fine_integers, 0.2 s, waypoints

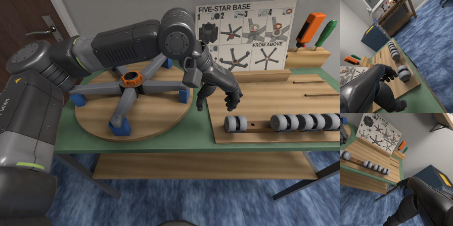R 328 -362 254, 0 0 -100, 100 0 0, 96, tips 15 -12 123, 21 106 124, 4 106 125, -13 107 122, -28 104 102. L 467 35 131, 4 3 -100, -38 93 1, 67, tips 15 -6 124, 21 -88 125, 4 -88 125, -13 -88 122, -27 -90 109. Base. Head 22 39. Camera 159 30 433, 60 29 -74, 37 -93 -7
32778,-36158,25403,22206,22175,52,9600,1496,-1205,12306,2111,10567,12423,395,10634,12532,-1254,10670,12162,-2815,10437,10222,46707,3493,13092,-5991,30431,328,6689,1496,-593,12415,2082,-8765,12536,361,-8797,12549,-1300,-8753,12186,-2706,-8966,10868,0,0,0,3799,6757

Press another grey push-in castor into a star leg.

32786,-36202,25364,22233,22230,-15,9600,1492,-1200,12307,2112,10562,12425,393,10631,12533,-1256,10666,12164,-2816,10434,10224,47335,-3451,12280,-5561,30413,269,6655,1512,-603,12414,2082,-8749,12537,365,-8791,12547,-1297,-8771,12186,-2705,-8971,10866,-26,4,6,3707,6718
